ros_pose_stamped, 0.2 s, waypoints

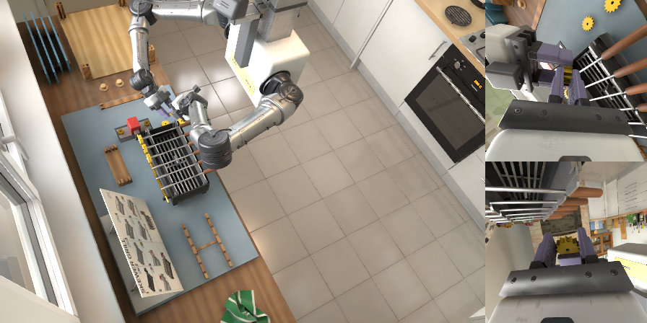R 387 -41 1059, -41 71 -57, -87 -50 0, 38. L 375 -19 1083, 28 -50 -82, -41 71 -57, 12. Base. Camera 757 857 2454, -34 -35 -87, -87 46 16
right_pose: {position: {x: 0.3875, y: -0.0407, z: 1.0591}, orientation: {x: -0.768, y: 0.443, z: 0.400, w: 0.232}}
right_gripper: {position: 0.0380}
left_pose: {position: {x: 0.3749, y: -0.0191, z: 1.0833}, orientation: {x: -0.246, y: 0.921, z: -0.292, w: 0.075}}
left_gripper: {position: 0.0118}
base: {forward: 0.0000, left: 0.0000, turn_left: 0.000}

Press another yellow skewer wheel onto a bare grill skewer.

right_pose: {position: {x: 0.3874, y: -0.0408, z: 1.0590}, orientation: {x: -0.768, y: 0.443, z: 0.400, w: 0.231}}
right_gripper: {position: 0.0520}
left_pose: {position: {x: 0.3746, y: -0.0191, z: 1.0832}, orientation: {x: -0.246, y: 0.921, z: -0.291, w: 0.075}}
left_gripper: {position: 0.0004}
base: {forward: 0.0000, left: -0.0001, turn_left: 0.000}
